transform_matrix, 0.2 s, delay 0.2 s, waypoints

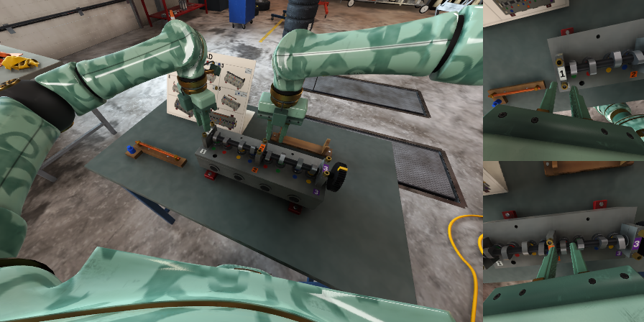R 485 -36 193, 1 0 -100, -14 -99 0, 26. L 505 188 193, 0 0 -100, -63 -78 0, 26. Base. Camera 134 11 532, 59 9 -80, 15 -99 0
right matrix: 0.990 -0.139 0.006 0.485 -0.139 -0.990 0.003 -0.036 0.005 -0.004 -1.000 0.193; gripper: 0.026
left matrix: 0.779 -0.627 0.002 0.505 -0.627 -0.779 0.002 0.188 0.000 -0.003 -1.000 0.193; gripper: 0.026
base: 0.000 0.000 0.000

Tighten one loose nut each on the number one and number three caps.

right matrix: 0.787 0.616 -0.003 0.468 0.616 -0.787 0.002 -0.065 -0.001 -0.004 -1.000 0.193; gripper: 0.023
left matrix: 0.992 0.123 -0.002 0.513 0.123 -0.992 0.003 0.185 -0.002 -0.003 -1.000 0.192; gripper: 0.023
